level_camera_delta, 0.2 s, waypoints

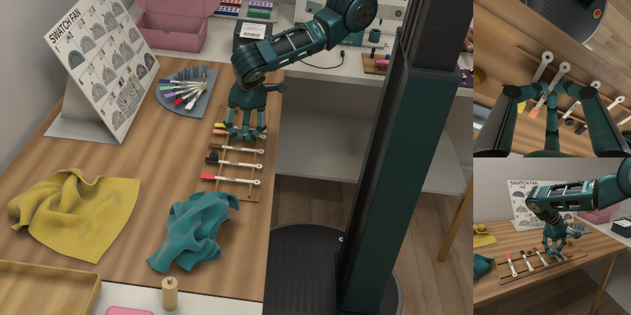R 68 743 1093, 0 100 0, -11 0 -99, 11, tips 0 -16 152, 11 6 151, -11 6 151. Base. Camera 766, 4 60 80, 100 -7 0

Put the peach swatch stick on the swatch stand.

R500500500500500500489t500505498i496498499m504498499 B500500500
